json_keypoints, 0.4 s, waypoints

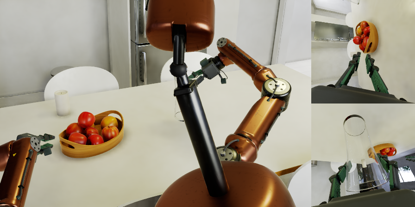R 491 -796 932, 74 23 -63, -30 95 1, 96. L 818 -210 890, 16 -92 -36, 11 37 -92, 21. Camera 4 773 1618, 34 -84 -43, -93 -37 0
{"right": {"points": [402.7, -824.1, 1007.7, 508.7, -851.7, 931.5, 474.1, -740.5, 932.2]}, "left": {"points": [799.8, -99.2, 933.0, 820.8, -202.1, 871.4, 816.1, -217.4, 909.1]}}

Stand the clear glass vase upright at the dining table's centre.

{"right": {"points": [383.1, -856.7, 979.3, 482.7, -881.6, 902.9, 465.0, -794.7, 903.0]}, "left": {"points": [799.7, -98.7, 933.2, 820.6, -201.6, 871.7, 815.9, -217.0, 909.5]}}
